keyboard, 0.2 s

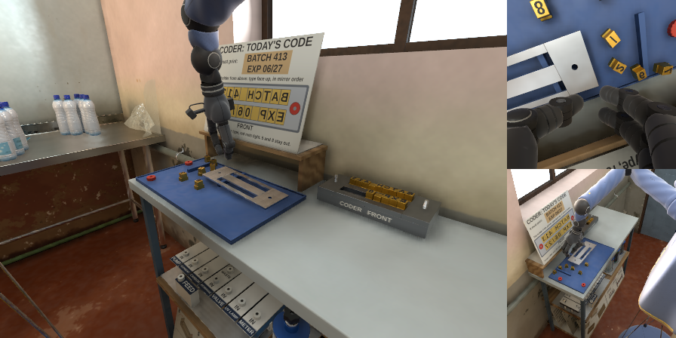R -90 228 746, 10 97 23, -40 -17 90, 19, tips 0 -22 176, 15 19 178, -15 20 178. Base. Camera 320, -1 36 93, 100 2 0

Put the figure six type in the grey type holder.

> a32 f1 w37 i1 q6 l1 x1
